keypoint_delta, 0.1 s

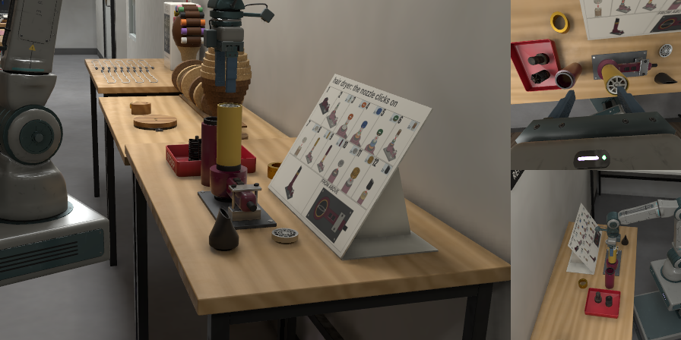R -57 222 1449, 0 100 0, 29 0 -96, 80. Base. Camera 471, 1 27 96, 100 -3 0

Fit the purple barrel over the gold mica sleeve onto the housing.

R487513549499500499499500499 B500500500
